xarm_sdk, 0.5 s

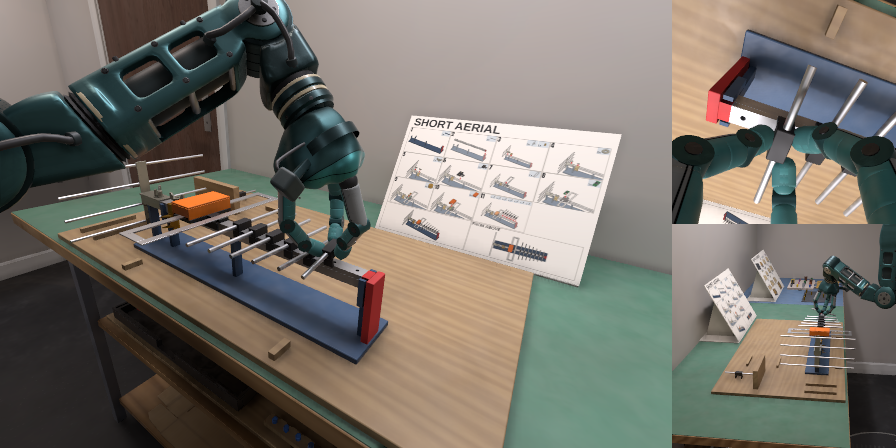R 326 -154 138, 20 -4 -98, 18 98 -1, 16, tips 0 -17 152, 13 8 151, -15 8 151. Base. Camera 19 -361 315, 77 51 -38, 56 -82 5
arm.set_servo_cartesian([325.8, -154.0, 138.1, -179.5, 11.9, 169.9])
arm.set_gripper_position(92)
arm.move_thumb(0.0, -16.8, 152.5)
arm.move_index(13.2, 7.6, 151.2)
arm.move_middle(-14.7, 8.5, 151.2)
base.move(0.0, 0.0, 0.0)

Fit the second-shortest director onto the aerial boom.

arm.set_servo_cartesian([332.0, -154.2, 132.1, -179.2, 8.4, 169.9])
arm.set_gripper_position(5)
arm.move_thumb(0.0, -7.7, 148.3)
arm.move_index(13.2, 3.6, 150.0)
arm.move_middle(-11.3, 2.2, 149.3)
base.move(0.1, 0.0, 0.0)
